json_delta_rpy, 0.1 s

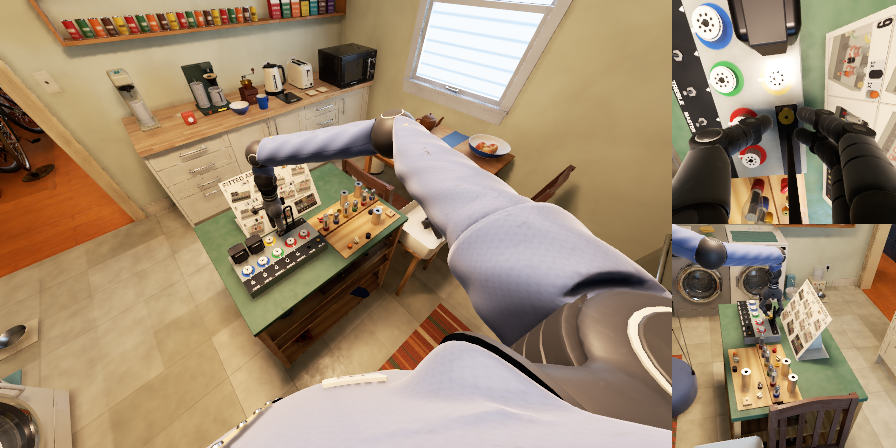R 834 40 951, 0 1 -100, 97 23 0, 30, tips 0 -27 176, 15 25 178, -15 25 178. Base. Head -17 49. Camera 150 -11 1716, 62 -20 -76, -29 -96 1

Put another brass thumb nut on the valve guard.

{"arm": {"position": {"x": 0.2, "y": -0.1, "z": 24.5}}}
